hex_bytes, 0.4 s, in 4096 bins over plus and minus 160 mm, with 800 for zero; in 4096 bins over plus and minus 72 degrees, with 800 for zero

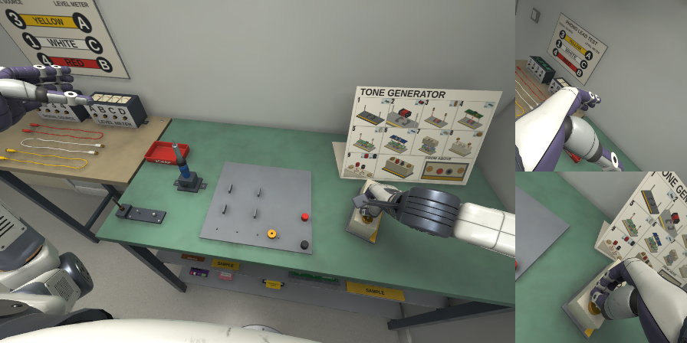R 295 518 290, 0 100 0, 19 0 98, 0, tips 26 50 119, 23 56 125, 6 51 122, -10 43 56, -22 42 51. L -335 199 372, 67 33 67, 69 6 -72, 96, tips 15 12 123, 21 -106 124, 4 -106 125, -13 -107 122, -28 -104 102. Base. Camera 1446, 0 76 65, 100 0 0

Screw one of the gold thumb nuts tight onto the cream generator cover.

7FC8016D0800800800A137C26708608179258268018F482A8017EA85D8097DA857800800800800800800000800800800800800800800800800800800800800800800800800800
